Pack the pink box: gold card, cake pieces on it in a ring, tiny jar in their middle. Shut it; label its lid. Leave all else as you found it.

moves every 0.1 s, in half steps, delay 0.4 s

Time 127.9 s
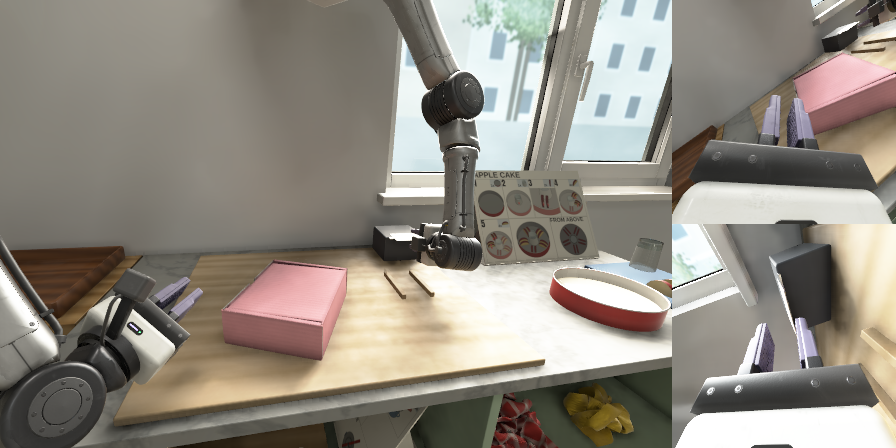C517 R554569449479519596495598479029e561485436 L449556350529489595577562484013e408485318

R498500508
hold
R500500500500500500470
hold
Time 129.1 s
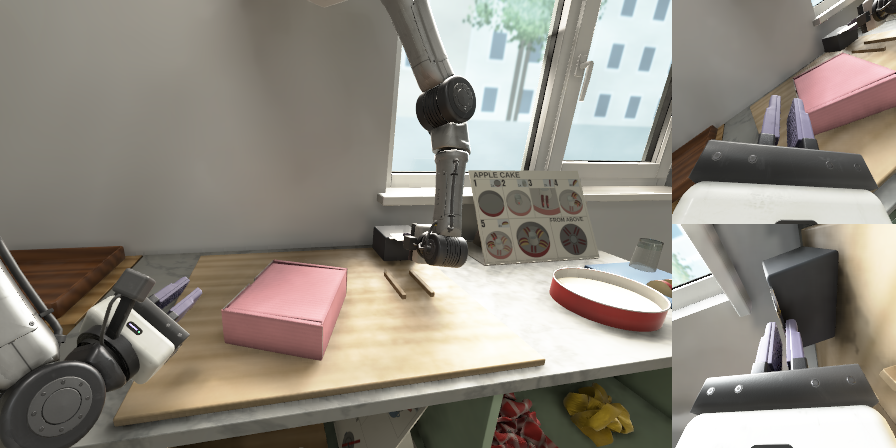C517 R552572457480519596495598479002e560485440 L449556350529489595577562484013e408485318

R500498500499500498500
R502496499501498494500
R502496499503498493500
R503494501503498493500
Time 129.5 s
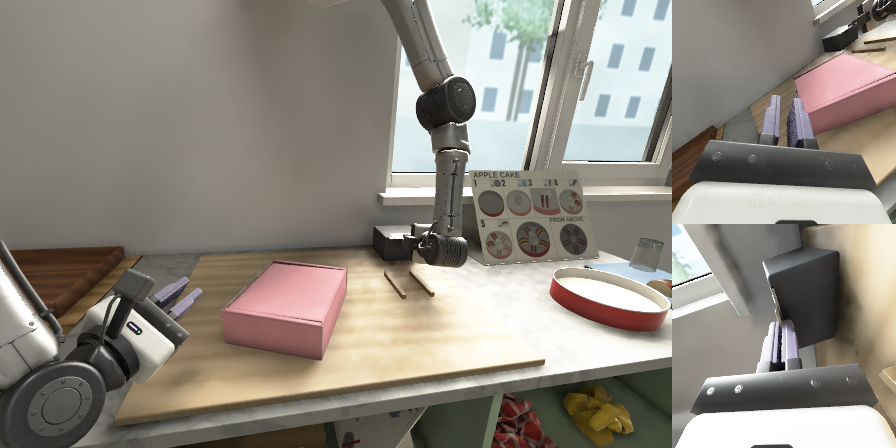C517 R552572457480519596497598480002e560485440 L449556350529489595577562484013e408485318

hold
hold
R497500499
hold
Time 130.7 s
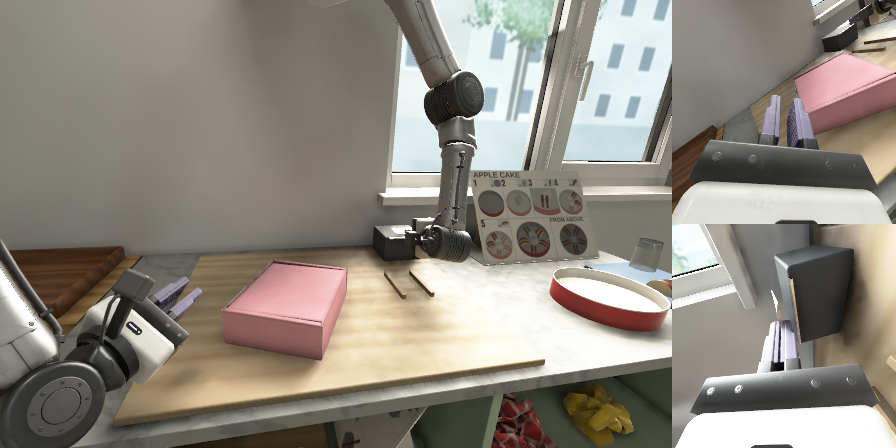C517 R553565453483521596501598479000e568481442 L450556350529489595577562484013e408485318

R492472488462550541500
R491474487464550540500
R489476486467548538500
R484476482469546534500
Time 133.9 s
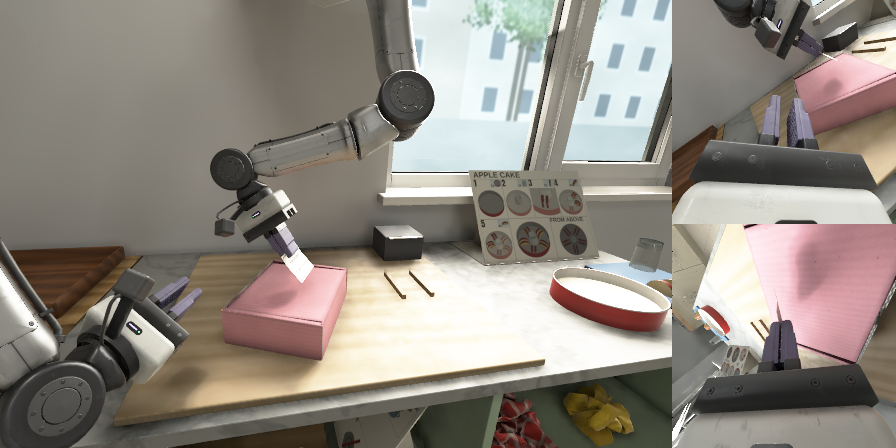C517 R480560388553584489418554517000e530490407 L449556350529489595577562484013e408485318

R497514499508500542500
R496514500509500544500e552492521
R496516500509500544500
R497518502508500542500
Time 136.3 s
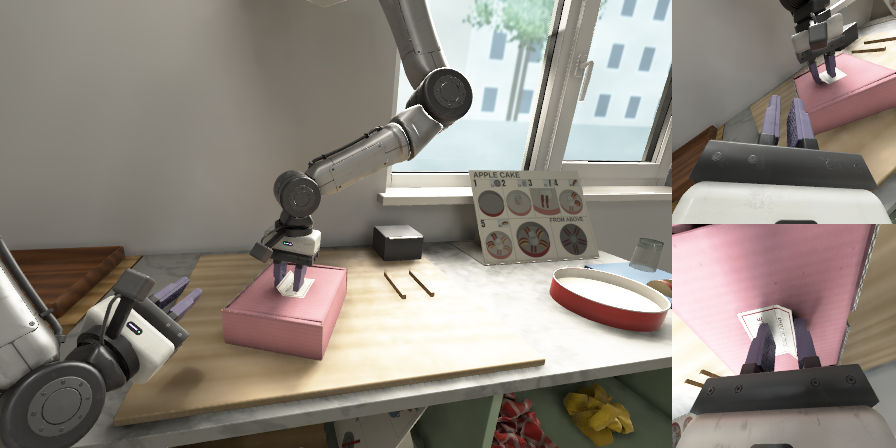C517 R478573389491600502402491520026e548487415 L449556350529489595577562484013e408485318

R477508505
R488512503e483508506
R494514502e488508508
R498510501
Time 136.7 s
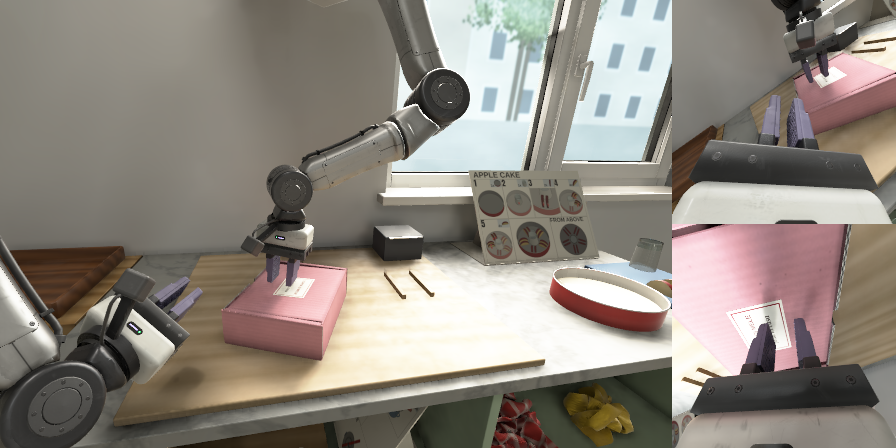C517 R473571390491600502402491520026e546488414 L449556350529489595577562484013e408485318

hold
hold
R500504500
hold
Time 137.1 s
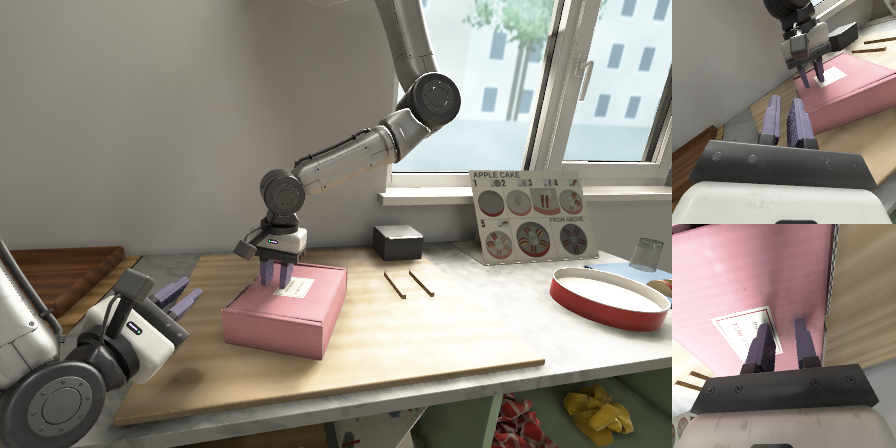C517 R472574390491600502402491520026e543489415 L449556350528489595577562484013e408485318

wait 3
R500478500
R500448500500500500534
R499420498
R501404497e535482492
R500392500e535482492
R501392502e530482488
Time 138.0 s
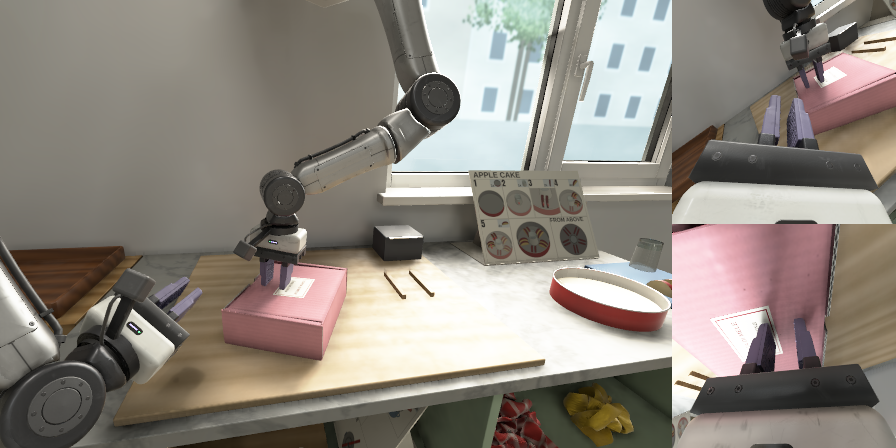C517 R472571390491600502402491520026e545488414 L449556350529489595577562484013e408485318

R500410500e522484486
R502436499e514488489
R500468500
R500488500
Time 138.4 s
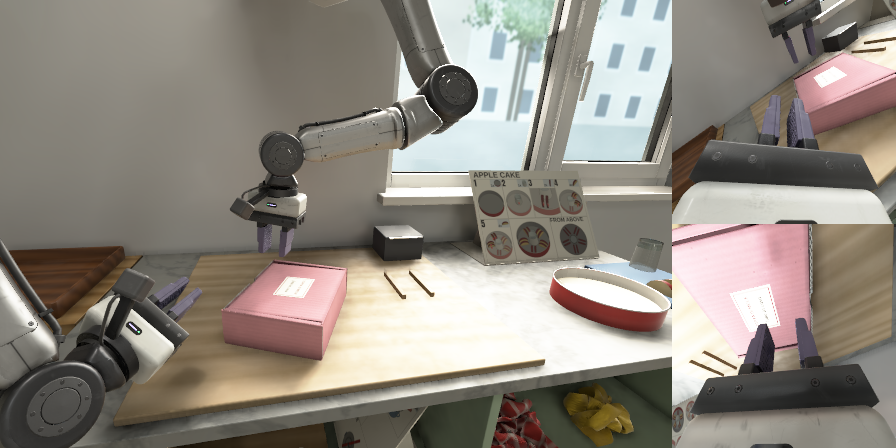C517 R472551390491600501402491520038e552484412 L449556350529489595577562484013e408485318

hold
R500500500
hold
hold
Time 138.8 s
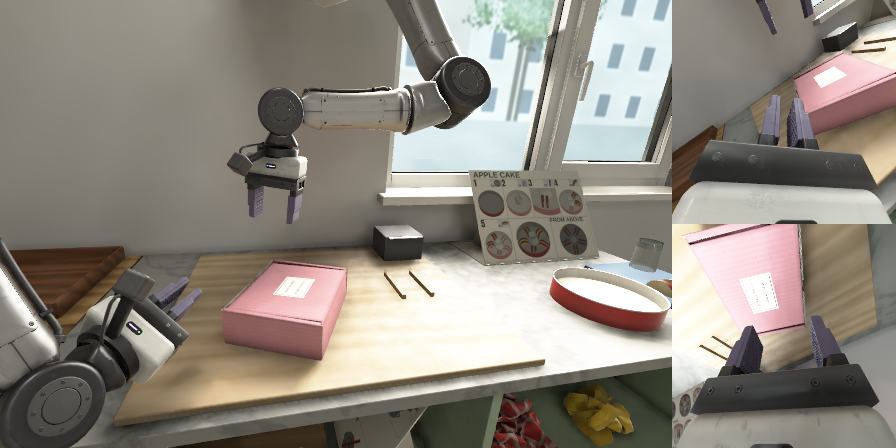C517 R472540390492600502402492520060e554483410 L450556350529489595577562484013e408485318

hold
hold
hold
hold
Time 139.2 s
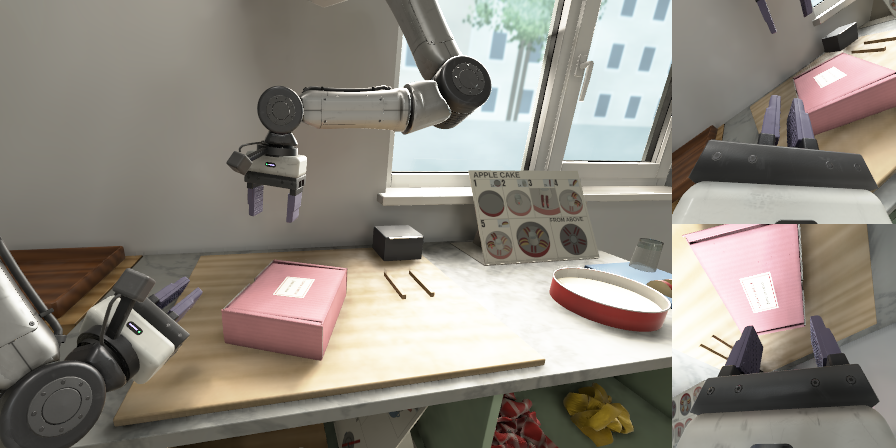C517 R472539390492600502402491520060e554483410 L449556350529489595577562484013e408485318

hold
hold
hold
hold
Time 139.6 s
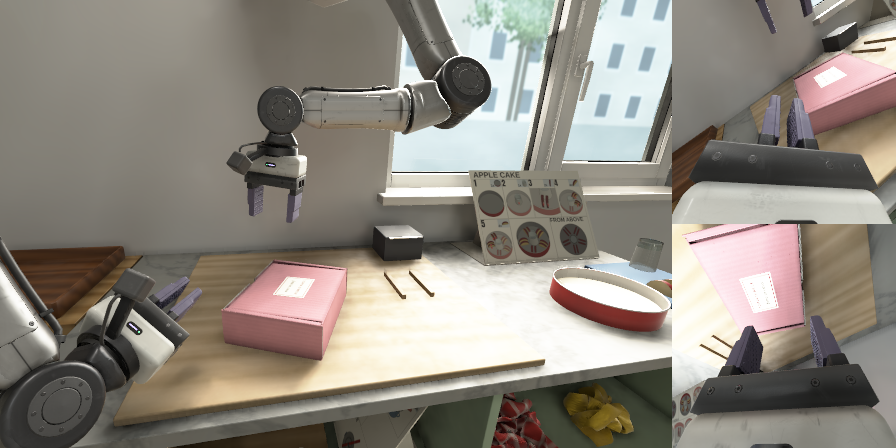C517 R472539390492600502402491520060e554483410 L449556350529489595577562484013e408485318

done
